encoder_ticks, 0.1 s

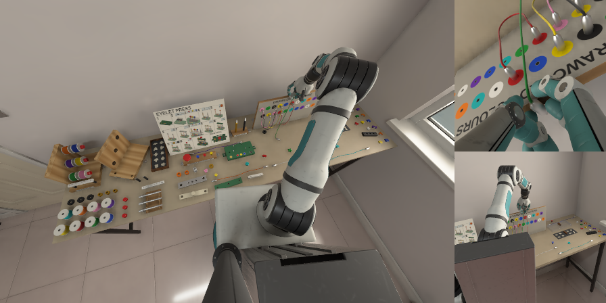R joints 28 46 74 15 48 -49, 711 -286 270, 29 6 -96, 93 22 29, 38, tips 0 28 100, 15 -5 146, 16 22 146, -16 22 147, -15 -5 147. Torso joints 789. Base. Camera 8 179 917, 48 -4 -88, -8 -100 0
2362,2567,2886,2214,2599,1487,38,0,28,100,15,-5,146,16,22,146,-16,22,147,-15,-5,147,789,0,0,2048

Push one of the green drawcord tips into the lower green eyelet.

2361,2567,2885,2213,2601,1488,33,0,28,101,4,-1,145,12,17,146,-12,17,147,-4,-1,144,789,0,0,2048
